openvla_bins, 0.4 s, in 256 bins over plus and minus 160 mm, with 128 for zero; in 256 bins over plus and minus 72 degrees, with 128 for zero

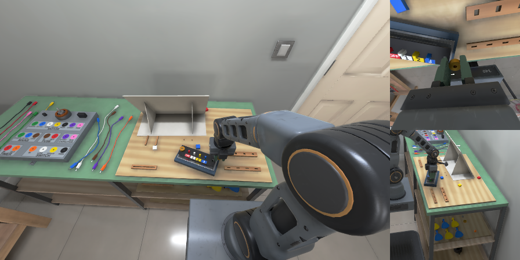R 106 113 627, 1 64 77, 100 0 0, 22. Base. Head 2 50. Camera 661, 0 -64 -77

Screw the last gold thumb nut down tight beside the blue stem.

114 129 129 129 125 124 1 128 128 128 128 128
